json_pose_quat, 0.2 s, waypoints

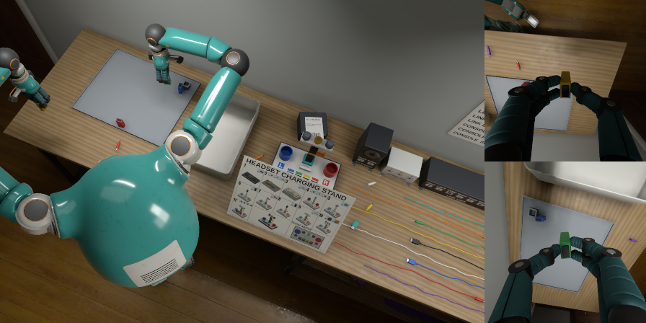R 447 -328 250, 1 -2 -100, -82 57 -2, 11, tips 0 -14 145, 12 14 146, -12 15 146. L 521 137 285, 1 0 -100, 76 65 0, 11, tips 0 15 145, 12 -14 146, -12 -13 147. Base. Camera -486 -82 1492, 34 -24 -91, -48 -87 6
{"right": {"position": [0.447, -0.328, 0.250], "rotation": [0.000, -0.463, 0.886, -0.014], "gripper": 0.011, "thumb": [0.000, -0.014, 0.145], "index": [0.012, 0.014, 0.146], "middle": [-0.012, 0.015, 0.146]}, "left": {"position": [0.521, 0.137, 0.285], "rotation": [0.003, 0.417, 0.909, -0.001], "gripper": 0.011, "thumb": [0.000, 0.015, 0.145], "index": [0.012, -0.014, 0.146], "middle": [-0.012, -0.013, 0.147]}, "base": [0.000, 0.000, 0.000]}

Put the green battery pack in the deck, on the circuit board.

{"right": {"position": [0.416, -0.293, 0.264], "rotation": [-0.006, -0.499, 0.867, -0.009], "gripper": 0.000, "thumb": [0.000, -0.002, 0.140], "index": [0.012, 0.005, 0.143], "middle": [-0.012, 0.006, 0.143]}, "left": {"position": [0.521, 0.138, 0.285], "gripper": 0.000, "thumb": [0.000, 0.003, 0.141], "index": [0.012, -0.005, 0.143], "middle": [-0.012, -0.003, 0.143]}}
